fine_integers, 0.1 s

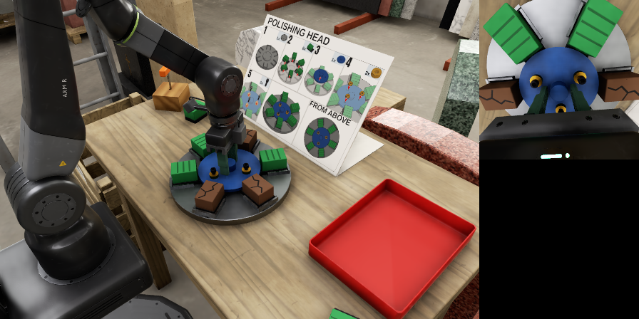R 439 -61 54, 0 0 -100, 86 50 0, 42. Base. Camera 67 -642 631, 44 63 -64, 79 -61 -6
43921,-6122,5385,15656,27237,12,4172,0,0,0

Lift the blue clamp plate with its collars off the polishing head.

43896,-6138,5439,15664,27252,-6,2314,-4,5,0
